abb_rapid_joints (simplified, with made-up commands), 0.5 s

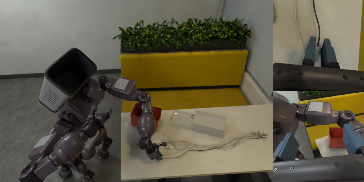R joints 16 105 56 141 5 30 -72, 466 -128 419, -6 100 -7, 99 7 15, 94. L joints 127 27 -88 74 -126 79 96, 836 -99 44, 56 13 -82, 23 -97 0, 15. Torso joints 56. Camera 998 -866 1329, -29 70 -66, 93 35 -3
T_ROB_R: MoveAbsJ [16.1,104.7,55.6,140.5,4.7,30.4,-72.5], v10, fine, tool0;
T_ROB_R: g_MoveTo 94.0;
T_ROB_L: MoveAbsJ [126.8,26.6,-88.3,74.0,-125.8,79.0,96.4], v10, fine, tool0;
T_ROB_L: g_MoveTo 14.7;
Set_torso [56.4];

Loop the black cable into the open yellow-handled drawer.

T_ROB_R: MoveAbsJ [15.9,104.9,55.1,140.5,5.1,30.4,-73.3], v10, fine, tool0;
T_ROB_L: MoveAbsJ [133.0,39.6,-87.0,95.7,-128.3,75.9,89.7], v300, fine, tool0;
T_ROB_L: g_MoveTo 0.0;
Set_torso [57.2];
